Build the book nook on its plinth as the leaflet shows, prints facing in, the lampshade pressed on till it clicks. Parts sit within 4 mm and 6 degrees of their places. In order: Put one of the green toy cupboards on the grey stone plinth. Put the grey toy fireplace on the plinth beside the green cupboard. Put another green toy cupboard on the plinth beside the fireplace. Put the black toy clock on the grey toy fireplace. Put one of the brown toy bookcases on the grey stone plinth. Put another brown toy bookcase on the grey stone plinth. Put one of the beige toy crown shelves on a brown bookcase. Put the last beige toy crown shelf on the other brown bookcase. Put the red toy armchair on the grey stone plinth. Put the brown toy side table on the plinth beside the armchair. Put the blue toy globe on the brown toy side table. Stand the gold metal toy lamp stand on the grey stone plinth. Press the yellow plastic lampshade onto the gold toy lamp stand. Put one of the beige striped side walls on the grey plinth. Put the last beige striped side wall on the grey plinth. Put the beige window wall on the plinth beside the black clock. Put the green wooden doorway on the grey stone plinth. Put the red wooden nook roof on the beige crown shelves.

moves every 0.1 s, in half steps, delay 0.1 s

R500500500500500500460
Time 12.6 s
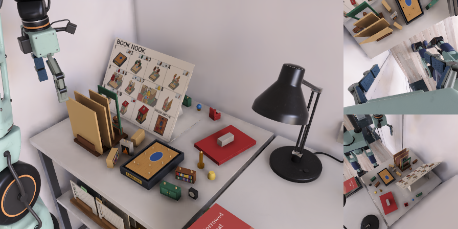C534 R419618456500600500560500420138e431517375

R511498496500504500460
R527498491500510500460
R547502485500520500460
R565512480500528500460
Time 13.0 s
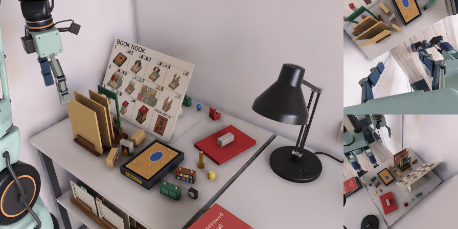C534 R423617455500600500556500417107e431517374

R582518477500536500460
R594520476500542500460
R600516477500544500468
R600512477500542500500
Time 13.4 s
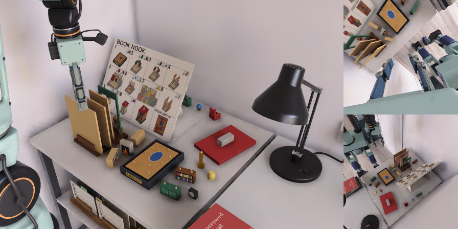C534 R441621450500600500530500405048e432516370

R603510474499544497500
R603510474499544497500
R603512474501544498500
R603512474501544498500
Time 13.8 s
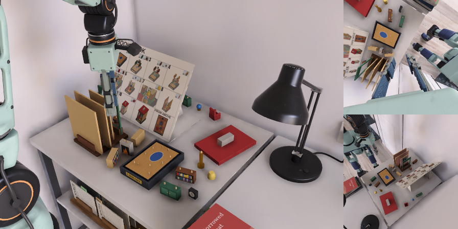C534 R464623445500600500497500400038e436516370

R601514471500544500500
R599516470500544500500
R596518471501542498500
R581518475499536497500
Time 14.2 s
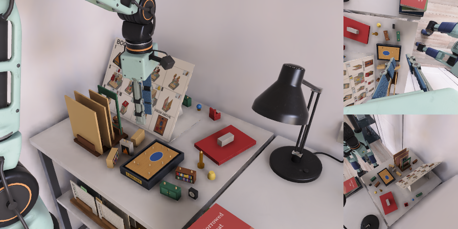C534 R486627438499600500464500407038e442518371

R565518480499528497500
R550520484500518500500
R528516491
R511506496501502498500
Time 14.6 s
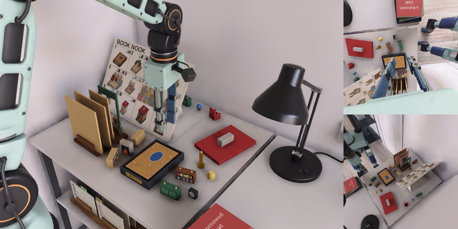C534 R499631434499600500448500414038e448520374

hold
R498500499
hold
hold
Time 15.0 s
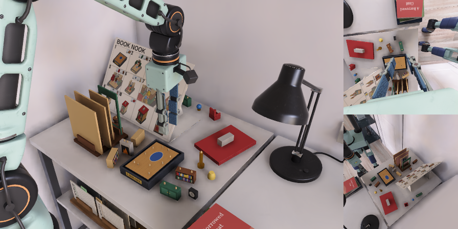C534 R499631434500600501448501415038e449520374

R501500498 B500501500
R504500497 B500502500
R504500495 B500503500
R504500495 B500504500
R505498494 B500505500
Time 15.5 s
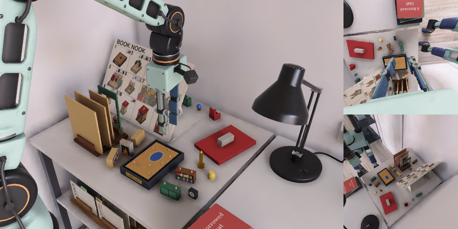C534 R499631434500600501448501415038e448520375

R506500492 B500505500
R507500490 B500506500
R509500486 B500507500
R509500486 B500508500
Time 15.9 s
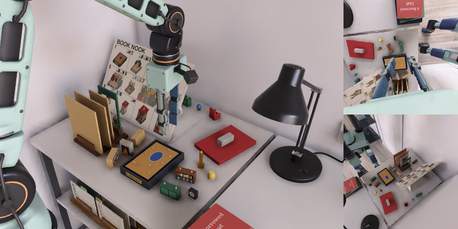C534 R499631434500600501448501415038e447520376

R511500486 B500509500
R512500484 B500510500
R512500484 B500511500
R513500482 B500511500
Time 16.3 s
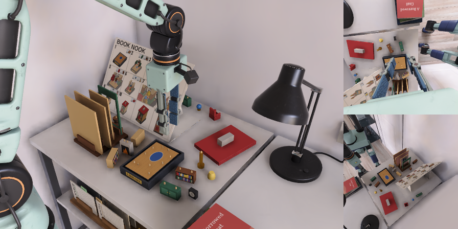C534 R499631433500600501448501415038e445519378

R516500481 B500511500
R517500479 B500512500
R515500478 B500513500
R515500478 B500514500
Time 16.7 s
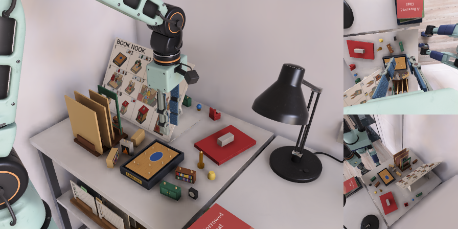C534 R500631433500600501448501415038e442519381

R518500477 B500515500
R518500477 B500515500
R518500476 B500515500
R519500474 B500515500
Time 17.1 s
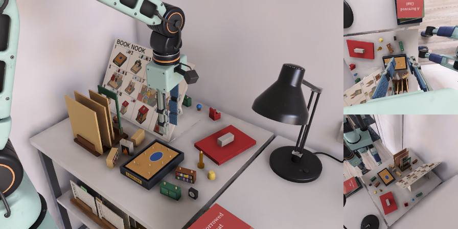C534 R499631433500600501448501415038e439519384

R521500475 B500516500
R521500475 B500516500
R519500474 B500517500
R520500472 B500517500
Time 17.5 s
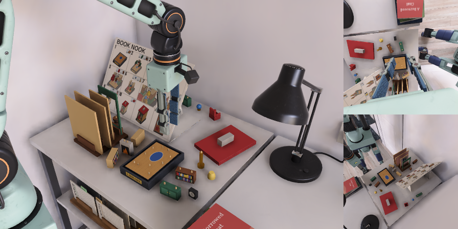C534 R499631433500600501448501415038e436519389

R520500472 B500517500
R522500473 B500517500
R522500473 B500517500
R519500474 B500517500
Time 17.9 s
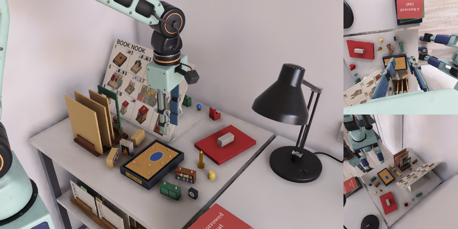C534 R500631433500600501448501415038e433519394

R521500470 B500518500
R522500473 B500518500
R522500473 B500518500
R522500473 B500517500
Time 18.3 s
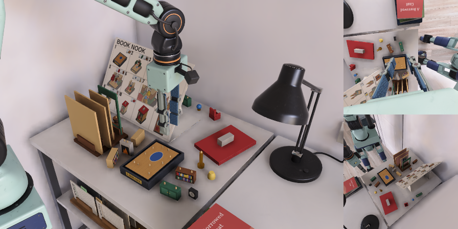C534 R499631433500600501448501415038e430520399

R520500472498500499500 B500517500
R520500472 B500516500
R519500474 B500516500
R521500475 B500516500
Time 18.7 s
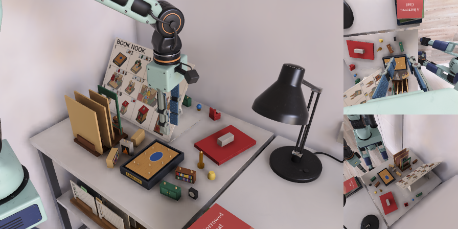C534 R499631433500600500448500415038e427520404

R520500476 B500516500
R518500476 B500515500
R517500475 B500515500
R518500477 B500514500
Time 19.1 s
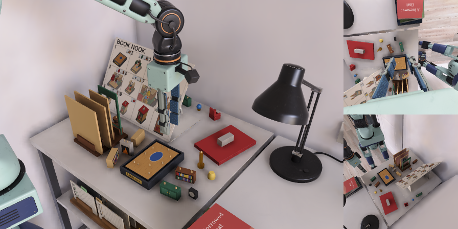C534 R499631433500600500448500415038e425521408

R517500479 B500514500
R517502479 B500513500
R515500478 B500513500
R513500482 B500512500
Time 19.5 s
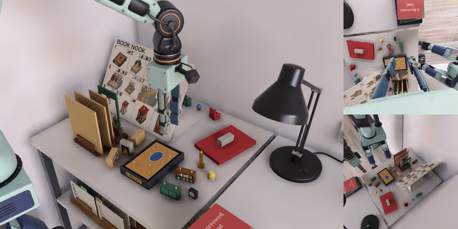C534 R500631433500600500448500415038e424522412

R513500482 B500511500
R513500482 B500510500
R511500486 B500509500
R511500487 B500508500
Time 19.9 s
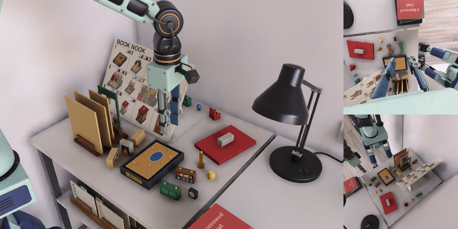C534 R499631433500600500448500415038e422522415

R511500487 B500508500
R510500489 B500507500
R507500490 B500507500
R507500490 B500506500
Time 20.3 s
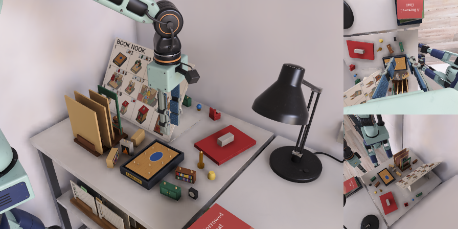C534 R499631433500600500448500415038e422523418

R505500494 B500505500
R504500495 B500503500
R503500495 B500502500
R502500496
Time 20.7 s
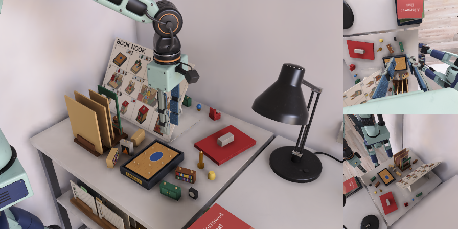C534 R499631433500600500448500415038e421523419

B500501500
hold
hold
hold
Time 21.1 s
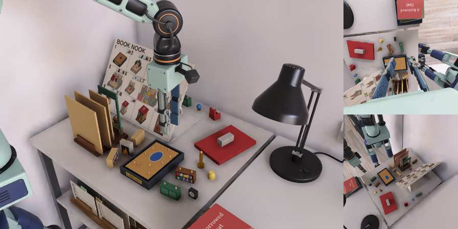C534 R499631433500600500448500415038e421523419

hold
R500504500
R500512500e500512500
R500524500e500526500
R500536500e500538500
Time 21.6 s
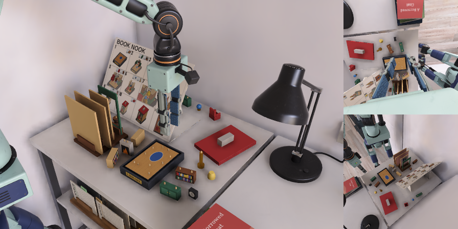C534 R499632433500600500448500415038e421524419

R500544500e500542500
R500554500e504546502
R500550500e504544502
R500544500e500542500
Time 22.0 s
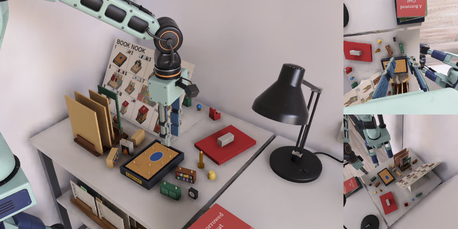C534 R499642433500600500448500415038e422533419

R500540500e498542499
R500540500e498542499
R500542500e500542500
R500540500e500540500
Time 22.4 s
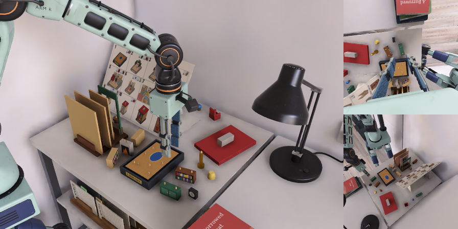C534 R499652433500600500448500415038e422542419

R500540500e500540500
R500542500e500542500
R500542500e500542500
R500540500e498542499
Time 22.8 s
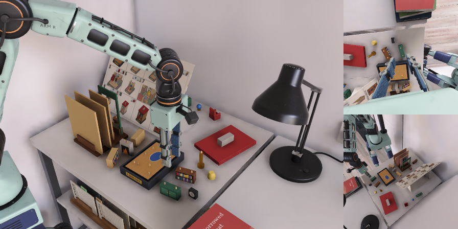C534 R499661433500600500448500415038e422551420

R500542500e500542500
R500542500e500542500
R500540500e500540500
R500538500e498540499
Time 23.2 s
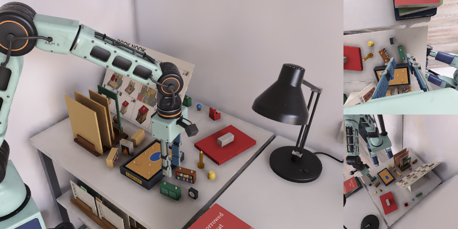C534 R499670433500600500448500415038e422561419

R500534500e496540498
R500526500e494536499
R500512500e496520500
hold
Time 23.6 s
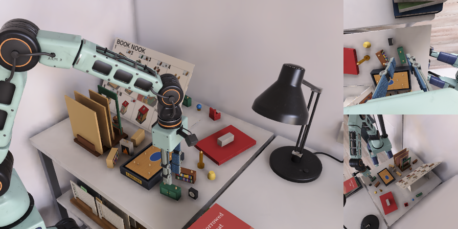C534 R499677433500600500448500415038e421569419

R500502500
hold
hold
hold
R496512500
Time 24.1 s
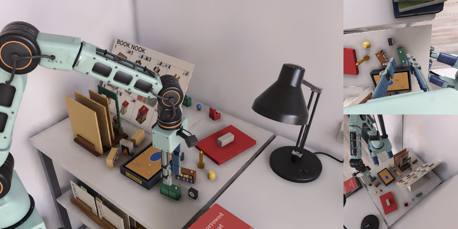C534 R499678433500600500448500415038e421570419

R490526502
R491540500
R496548500
R498548499
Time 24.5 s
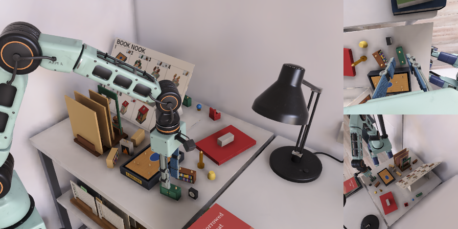C534 R498683433500600500448500415038e422570420

R500542500
R500532500
R502520501
hold
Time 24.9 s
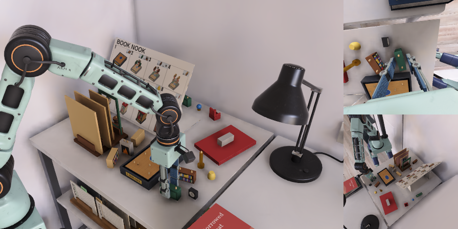C534 R498692433500600500448500415038e426572421

R500502500
hold
hold
R500500500500498500462
hold
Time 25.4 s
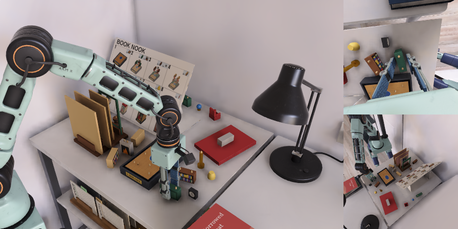C534 R498693433500600500448500414038e427573421

hold
hold
hold
hold
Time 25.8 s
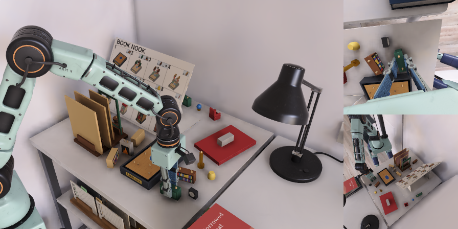C534 R498693433500600500449500414021e427573421

R500492500
R500478500
R498458504500486500500
R497442512500466500500
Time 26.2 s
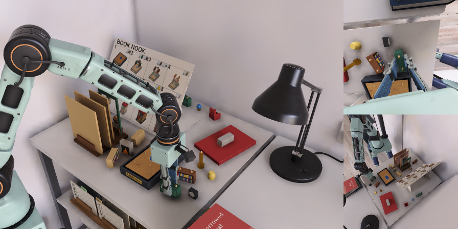C534 R498690433500600500450500413021e426572421

R493436528500450500500
R489436550499438502500
R481450568499432502500
R471470579500432500500
